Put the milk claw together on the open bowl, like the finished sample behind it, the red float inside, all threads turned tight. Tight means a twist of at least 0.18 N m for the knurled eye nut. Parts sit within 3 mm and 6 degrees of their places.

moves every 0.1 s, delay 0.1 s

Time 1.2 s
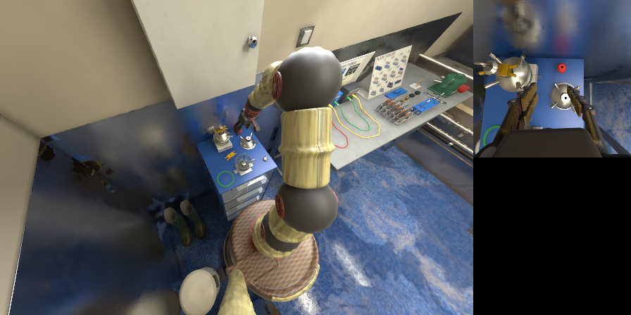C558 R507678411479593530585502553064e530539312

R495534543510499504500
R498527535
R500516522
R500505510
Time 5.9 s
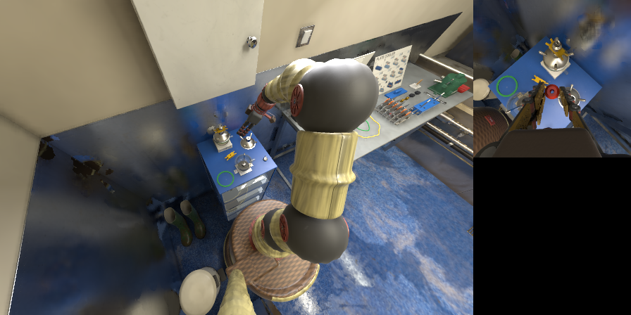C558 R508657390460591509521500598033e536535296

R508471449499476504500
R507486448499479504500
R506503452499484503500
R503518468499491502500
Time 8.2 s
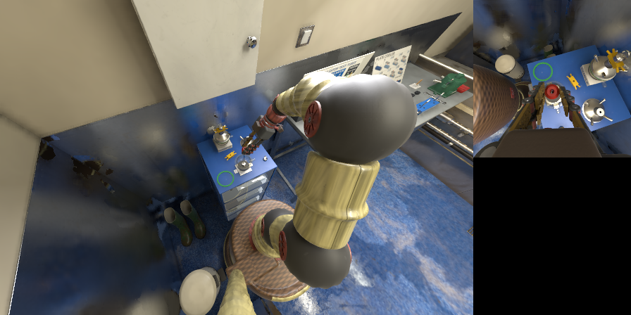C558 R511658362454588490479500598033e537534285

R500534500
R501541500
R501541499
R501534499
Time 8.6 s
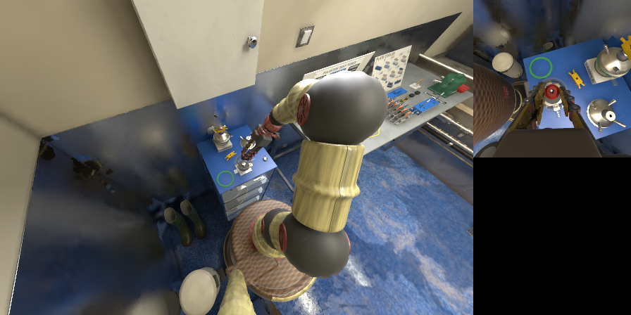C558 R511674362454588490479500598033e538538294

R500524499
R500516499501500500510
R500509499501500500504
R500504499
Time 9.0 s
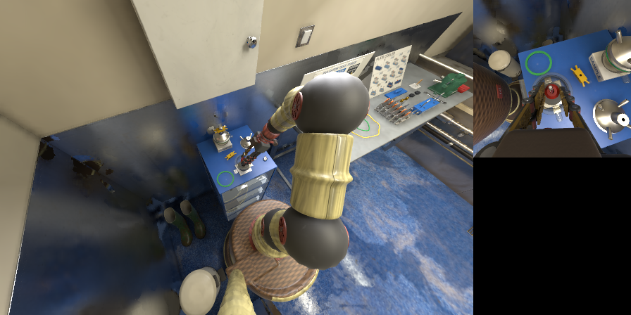C558 R511684362453588490479500598033e538542301

hold
hold
R501500498
hold
hold
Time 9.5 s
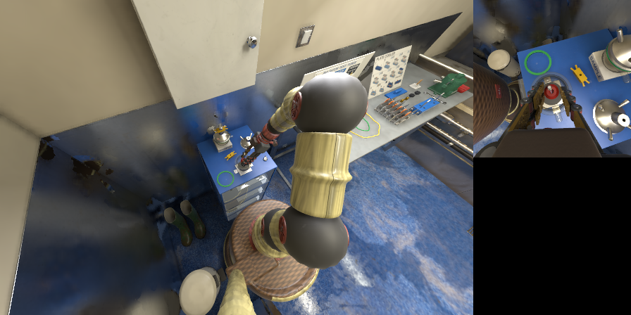C558 R511685362454588490479500598037e539543302

hold
R501500498500500500503
R500500497
hold
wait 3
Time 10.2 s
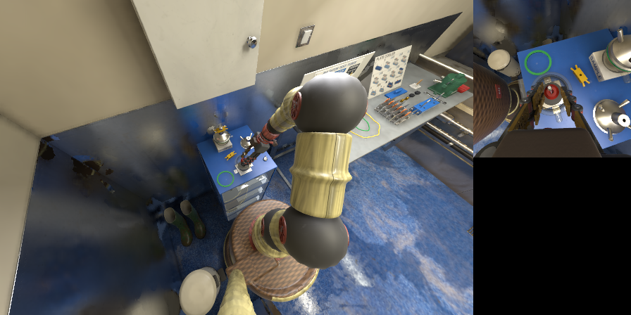C558 R511685362454588490479500598039e538543302

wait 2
R499499497
R498498497
R498495497
R498491498
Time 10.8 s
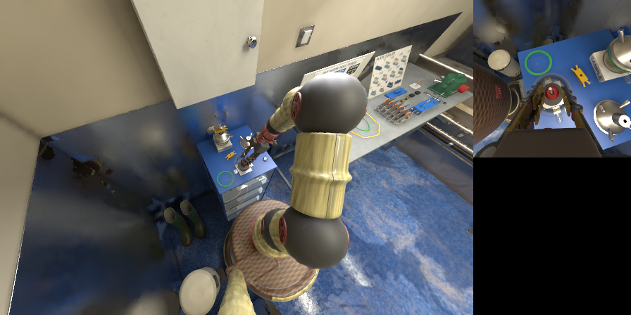C558 R511685362454588490479500598039e538543302

R495484496500500499500
R488478492501500497510
R475477485501501493500
R463482478502502489540
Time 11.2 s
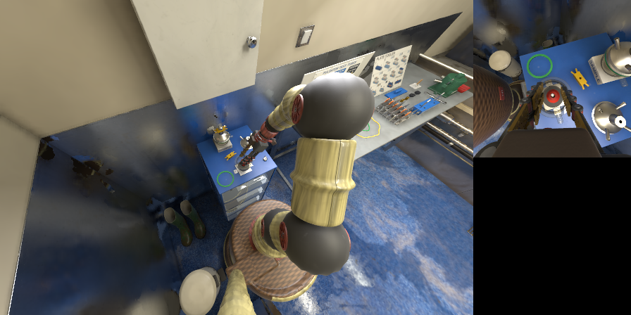C558 R508679360455589491479500598040e536540296

R457493474502502486540
R458505473502502484540
R466522476502501484540
R475536481503501484540
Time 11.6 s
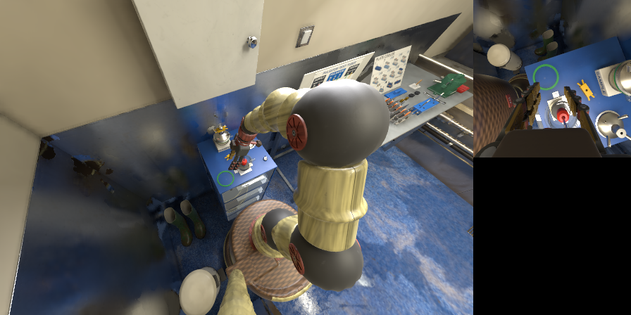C558 R492676351474597495482500598059e530535285

R485546486503502486540
R492548491502502488535
R497540494501502492500
R500528497501501496500
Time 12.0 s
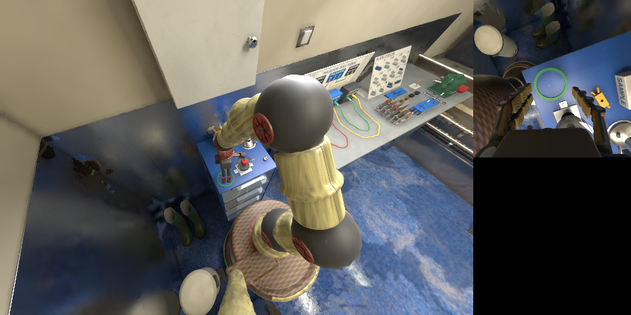C558 R484694345497600499483500599094e519539294

R502513499
R503503499
hold
hold
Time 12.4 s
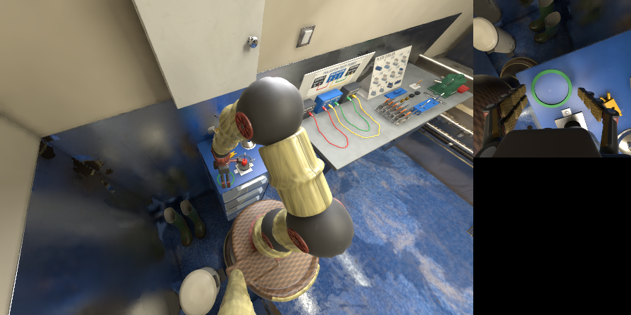C558 R484702344500600500484500599112e514543299

hold
hold
hold
R502499500
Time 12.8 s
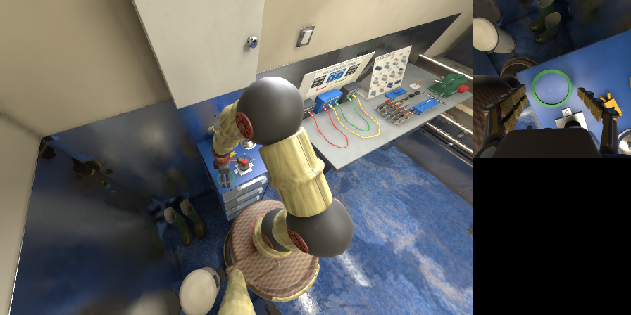C558 R484702344500600500484500599112e514543299

hold
hold
hold
R502504499
R502510499
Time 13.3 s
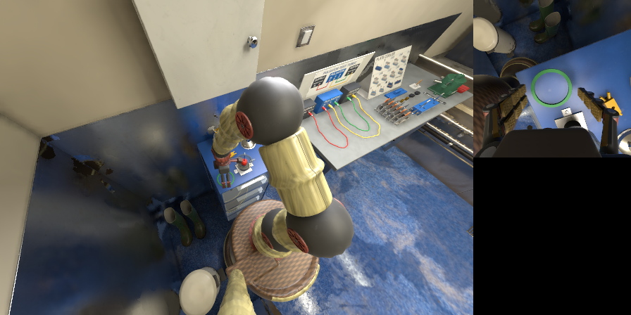C558 R484702344500600500484500599112e514543299

R502512499
R501508500
R502504499
hold
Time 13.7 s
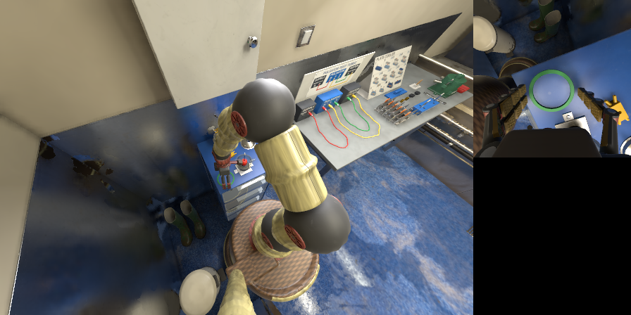C558 R484707344500600500484500599112e512546302

hold
R501498500500500500485
R501499500
hold
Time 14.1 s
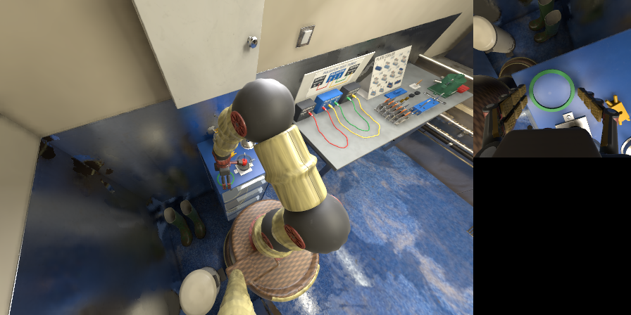C558 R484707344500600500484500599112e512546303

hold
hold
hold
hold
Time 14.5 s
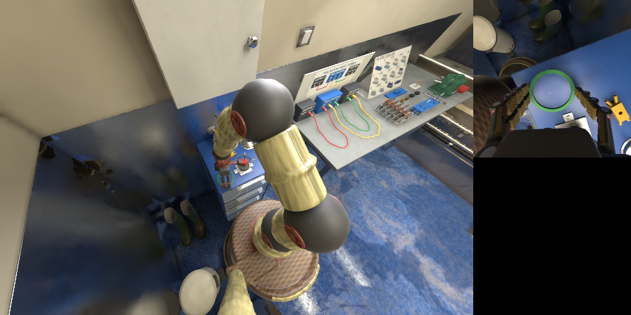C558 R484707344500600500484500599101e512546303

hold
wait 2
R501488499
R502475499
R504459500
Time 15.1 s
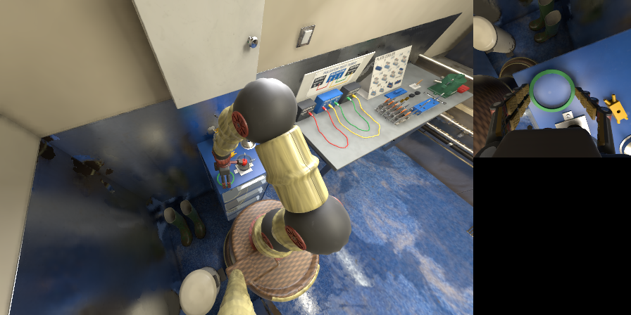C558 R484704344500600500484500599101e513545301

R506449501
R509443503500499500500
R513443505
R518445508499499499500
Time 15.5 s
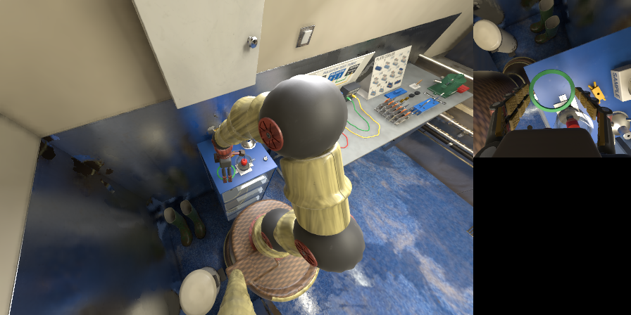C558 R487684345499600501483499599101e522536288

R522447512499498499500
R527453518
R533462523500499499500
R537485527500499499500
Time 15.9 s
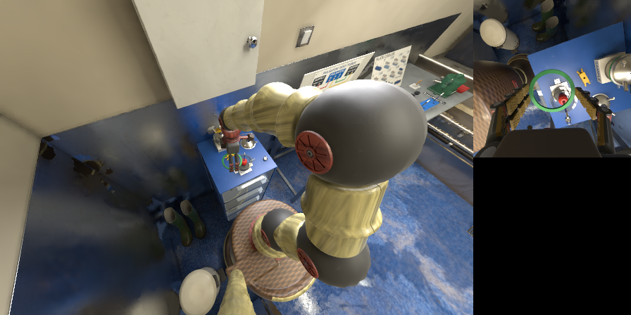C558 R496663351499600500481500598101e531530277

R538510528500499499500
R530534522500499499500
R520546514501499499500
R510543506
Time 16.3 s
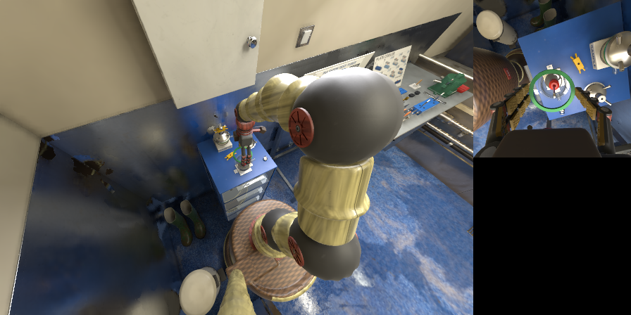C558 R509670361499600499480501598101e531531283

R505532501
R502518498
R501508498
hold
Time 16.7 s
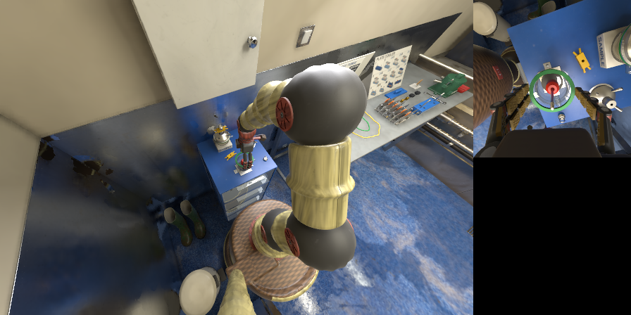C558 R510682361500600500479500598101e529535293

R501500500
hold
hold
R501501500
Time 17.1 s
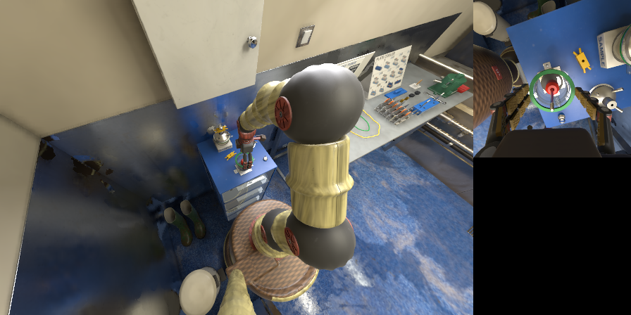C558 R510682362500600500479500598101e528535293

R501503500
R501507499
R501509499500500500510
R501508499500500500509
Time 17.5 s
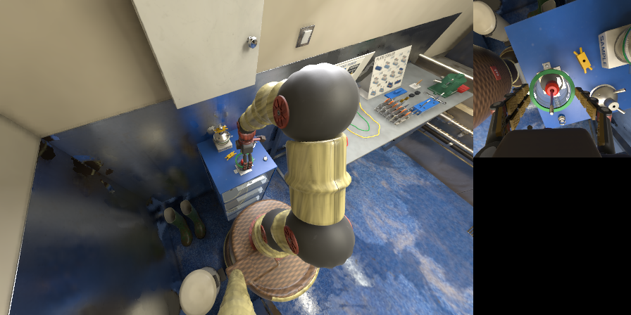C558 R511685362500600500479500598101e528536295

R501503500
R501500499
hold
R501499499
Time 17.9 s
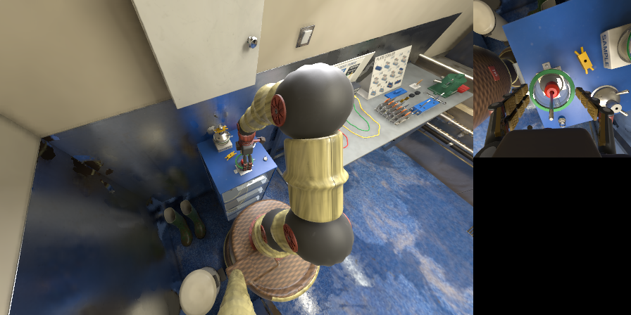C558 R511687362500600500479500598107e528537297

hold
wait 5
R501498498
hold
hold
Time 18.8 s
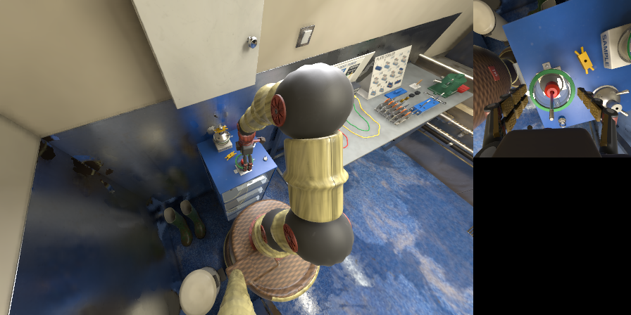C558 R511687361500600500479500598110e528537297

hold
R501486501500500501500
R503473503499499502491
R511463514499498505500
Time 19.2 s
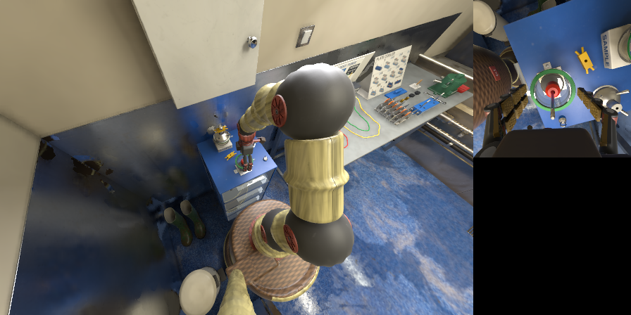C558 R511685361500600500479500598110e528536295

R520465527497496507463
R525480542496495510500
R525500552496495511460
R521513556496495512460
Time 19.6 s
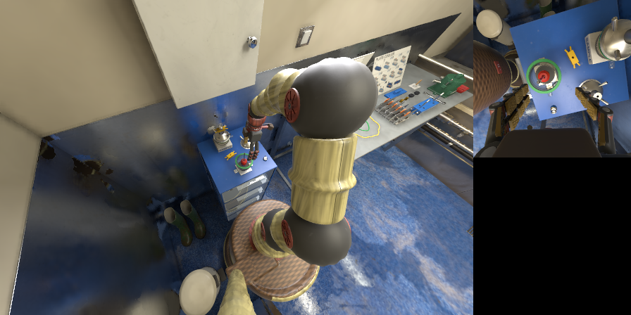C558 R517672373490599496474501597099e532535298

R515517556497495512460
R507520555498496511463
R499522551499496509500
R493524540500497506500
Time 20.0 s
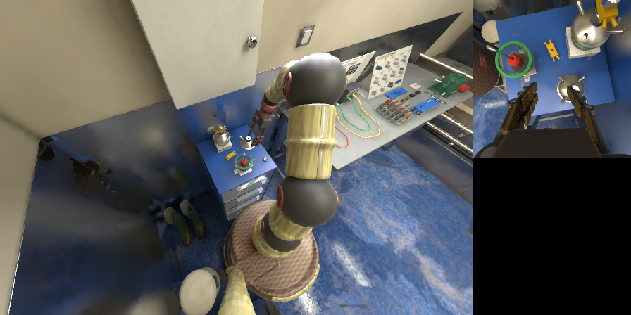C558 R523680395473596489467502595063e538546322

R490523527501499503500
R492513512
R496503502
hold
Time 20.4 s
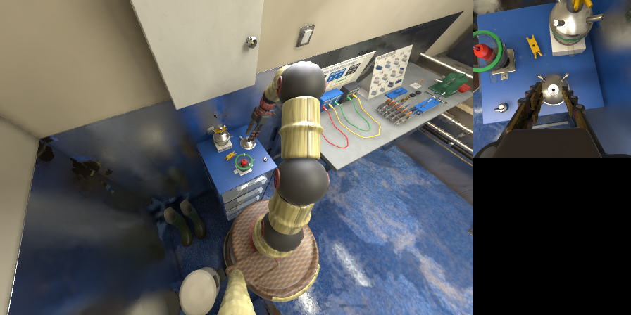C558 R520689408468594486465502594044e539557335

hold
hold
hold
R499499499
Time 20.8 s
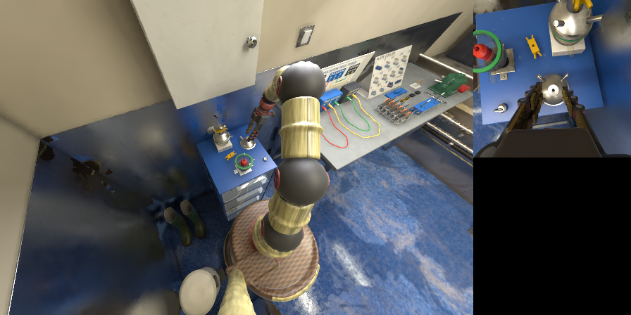C558 R520689408468594488465501594044e539556336

R498499499
hold
hold
R500498499
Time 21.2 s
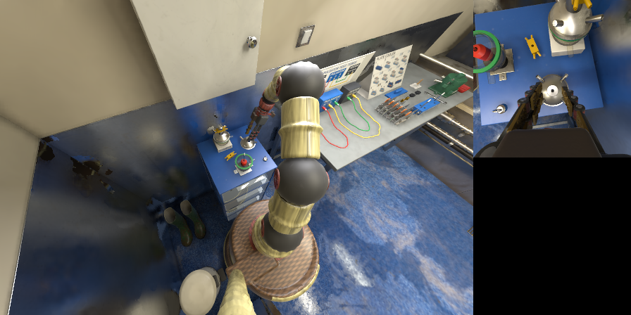C558 R520689409468594488465501594044e539557336

hold
R500502499
R499510499
R499515499
R499514499
R499509499500500500477
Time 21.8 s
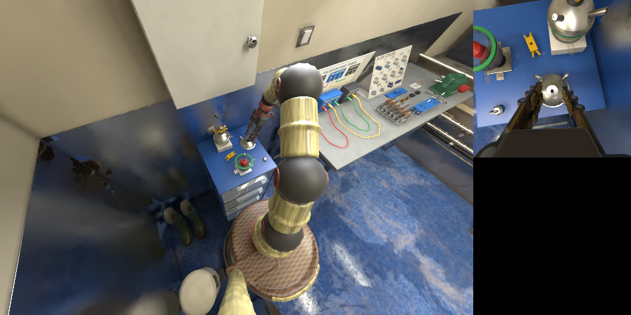C558 R520693409468594487465501594044e539559338

R499504498
hold
R500499498501500500500
hold
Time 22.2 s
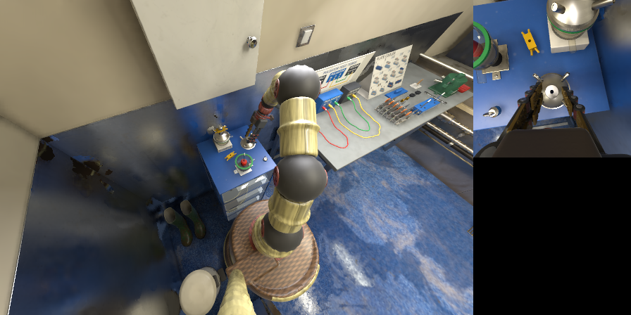C558 R520696408468594487465501594043e539560339

hold
hold
R499498499
R499498499500500500492
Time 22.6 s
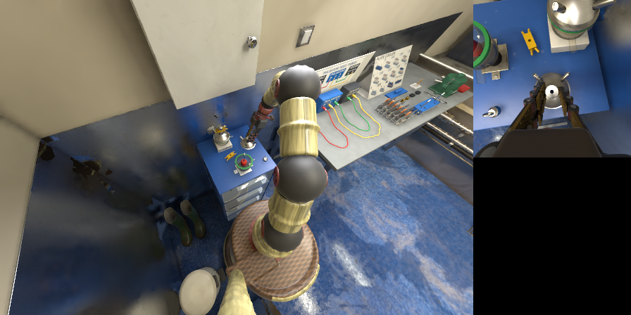C558 R520696409468594488465500594029e539560339

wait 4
R500497498
hold
hold
hold
R499482493
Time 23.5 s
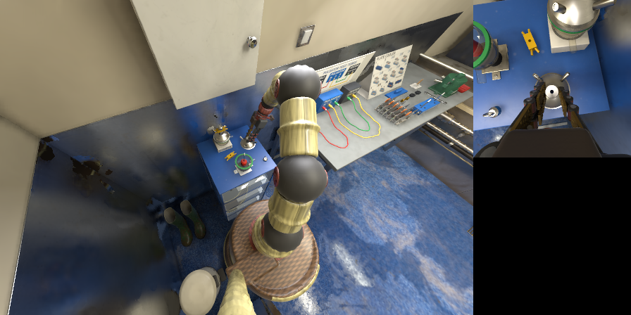C558 R520696408468594488465500594028e539560338

R498466487
R496452477500499500500
R494446467500497500500
R494444463500497500500
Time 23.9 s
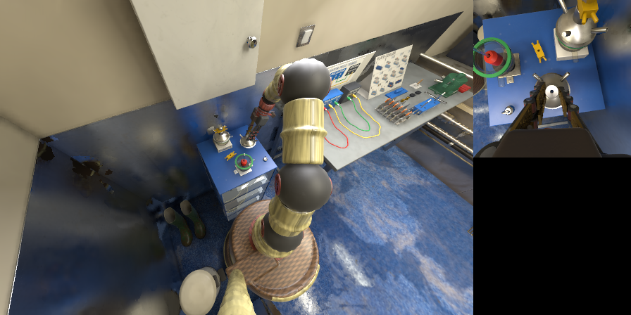C558 R518682401468594488464500593028e538552330

R494445462499497500500
R494448461498496500500
R494449459499496500500
R493453455499496500500
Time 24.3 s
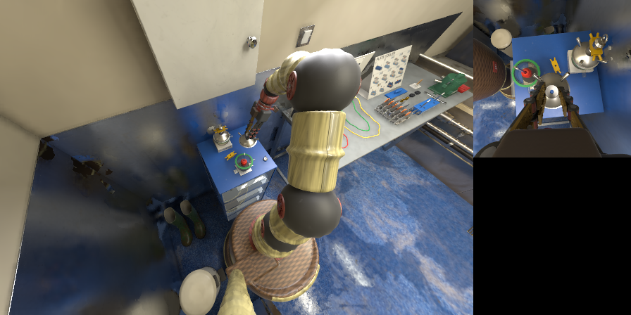C558 R516660387469594487460500592028e536539310

R491460451499496500500
R490483450
R490508454499497501500
R493526469
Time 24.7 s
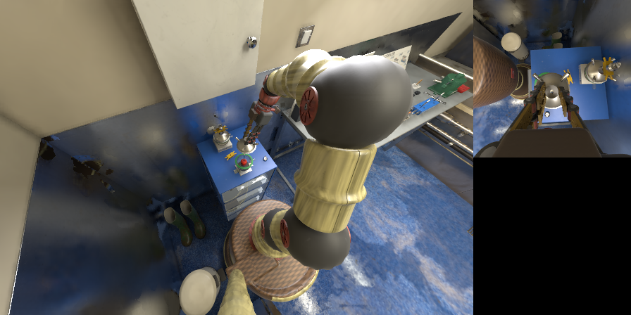C558 R513649367470594486456500590028e535530289

R497529487
R500521497
R501508500
hold
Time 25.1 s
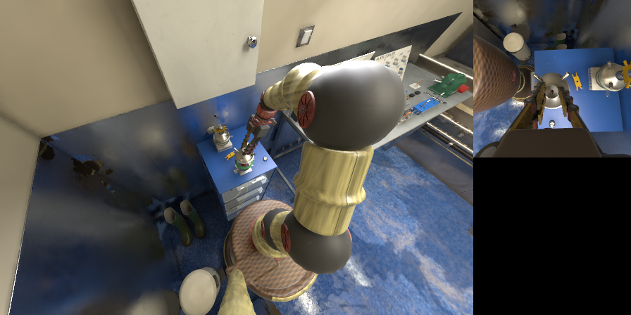C558 R511660362469594484454500589028e535532288

hold
R501498498
hold
hold
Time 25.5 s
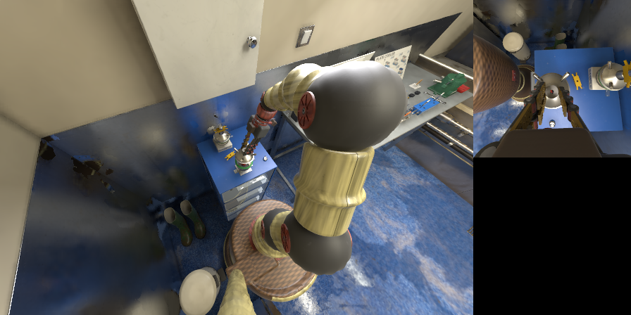C558 R511660362469594485455500589028e535532288

hold
hold
R501498500
hold
hold
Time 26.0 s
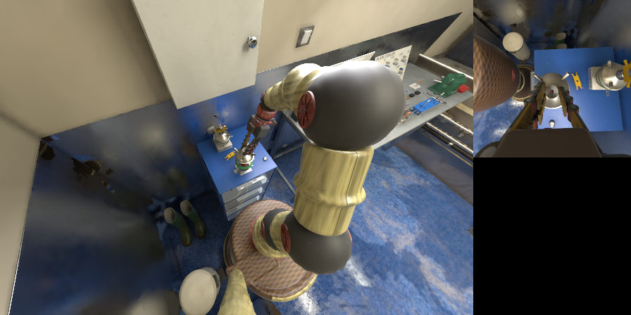C558 R511660362469594484455500589028e535532288

hold
R501502499
R501506499
R500512498
R500516499
